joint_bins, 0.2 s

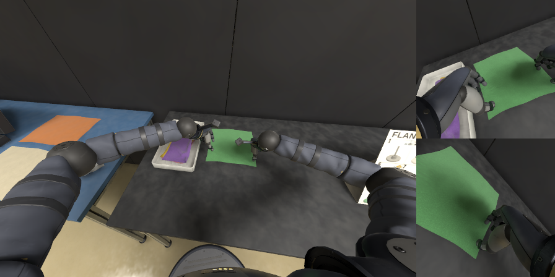R joints 48 58 -65 111 33 -76 67, 524 -298 16, -8 -7 -99, 96 -26 -6, 28, tips 15 17 124, 15 77 125, 6 43 74, -10 40 66, -21 39 60. L joints 76 16 -90 87 54 -51 73, 572 -94 77, -14 -35 -93, -97 26 5, 28, tips 15 -17 124, 15 -77 126, 6 -44 74, -10 -41 66, -21 -39 60. Torso joints 687. Base. Head -8 46. Camera 130 -11 580, 69 -10 -72, -14 -99 0

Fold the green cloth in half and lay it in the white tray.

126 132 129 130 128 130 128 73 128 128 128 128 127 129 128 128 128 128 128 128 128 128 128 128 128 128 128 128 128 128 76 128 128 128 128 128 128 128 128 128 128 128 128 128 128 128 128 128 128 128 128 128
